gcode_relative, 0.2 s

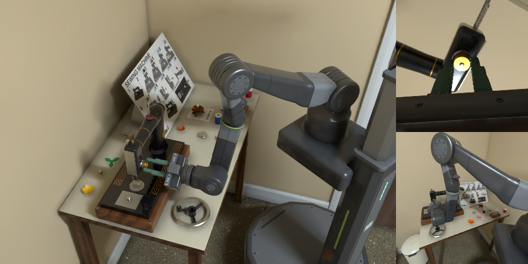R 317 590 186, 83 55 0, -48 73 -49, 25. Base. Camera -559 1096 1231, 58 -47 -67, -63 -77 0

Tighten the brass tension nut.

G91 G1 X0.0 Y0.0 Z0.0 A13.4 B8.6 C1.0 S18.7
